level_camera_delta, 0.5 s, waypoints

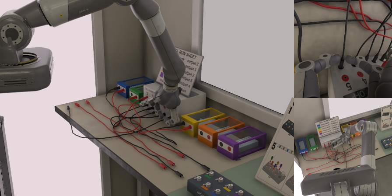R 61 775 1730, -13 93 33, -60 -34 73, 12, tips 0 -19 158, 30 119 162, 0 17 160, -30 122 160. Base. Camera 1590, -1 36 93, 100 1 0

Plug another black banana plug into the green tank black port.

R494467492500503501503t500499500i500506495m500502500r500504496 B500500500
